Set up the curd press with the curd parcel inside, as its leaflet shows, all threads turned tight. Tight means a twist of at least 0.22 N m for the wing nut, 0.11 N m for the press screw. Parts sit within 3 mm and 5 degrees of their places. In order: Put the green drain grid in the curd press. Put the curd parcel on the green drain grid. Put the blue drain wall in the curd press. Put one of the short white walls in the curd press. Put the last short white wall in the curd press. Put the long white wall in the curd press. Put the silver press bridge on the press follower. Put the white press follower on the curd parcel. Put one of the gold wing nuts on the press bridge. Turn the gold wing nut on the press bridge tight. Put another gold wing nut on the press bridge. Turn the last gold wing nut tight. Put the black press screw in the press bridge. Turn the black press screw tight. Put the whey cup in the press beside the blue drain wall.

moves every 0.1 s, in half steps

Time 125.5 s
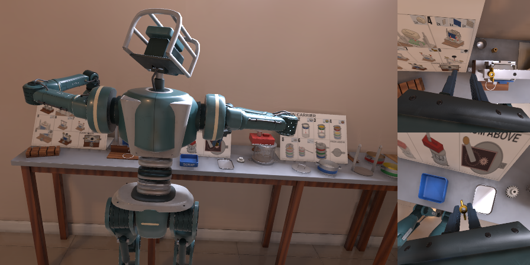C520 R533637585488596527590500543017e600584525 L371614613505594534599500484030e338570527

R404474525500512500500
R403476527500512500500
R406478529500514500500
R406478532500514500500
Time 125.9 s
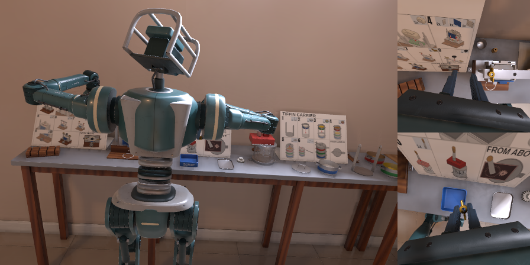C520 R512631591491596528594500533017e586592550 L371614613505594534599500484030e338570527

R404476535502512501500
R404476535502512501500
R407478535500512500500
R405478534500512500500e402484566
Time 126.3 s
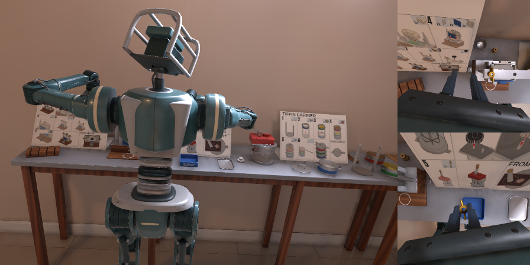C520 R490626598493596528597500524017e565594568 L371614613505594534599500484030e338570527

R405476534502512501500e403482554
R405476534502510501500e404470545
R407478535500510500500e407458537
R407478535500512500500e403462530
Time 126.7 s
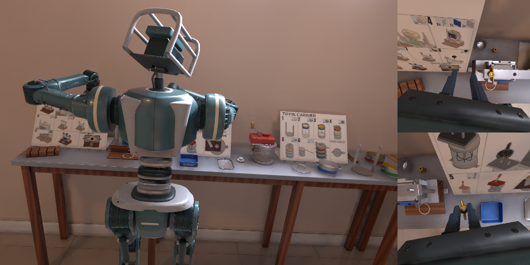C520 R469621606496596529599499515017e543587579 L371614613505594534599500484030e338570527

R404476535502512501500
R404476535502512501500
R408480533502512501500
R411486533500510503500
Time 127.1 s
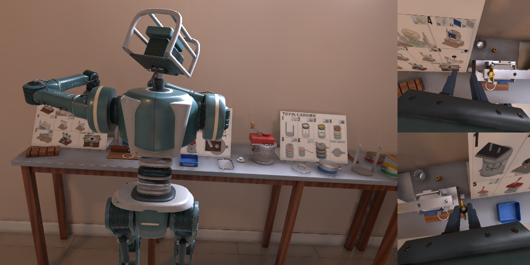C520 R448616613499596529600499505017e519581581 L371614613505594534599500484030e338570527

R430504526500508503500
R462528515502504501500
R485532507502502501500
R498516503
